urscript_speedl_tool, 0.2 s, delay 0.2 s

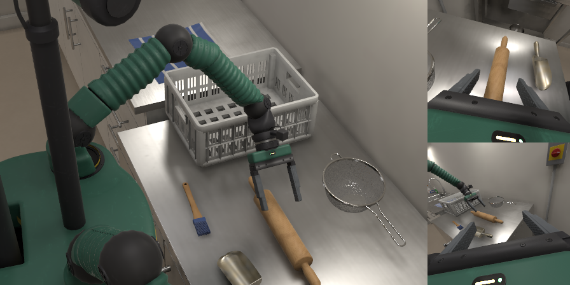R 126 1111 737, 46 24 86, 89 -5 -46, 110. L 201 1290 1255, 25 72 -65, -93 -1 -37, 88. Camera 1400, 1 65 76, 100 -2 0

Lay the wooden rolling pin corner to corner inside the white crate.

speedl(in_tool([0.000, -0.001, -0.001, 0.00, 0.00, 0.00]), a=5) # right
rq_move(0) # right
speedl(in_tool([0.000, 0.000, 0.000, 0.00, 0.00, 0.00]), a=5) # left
rq_move(51) # left
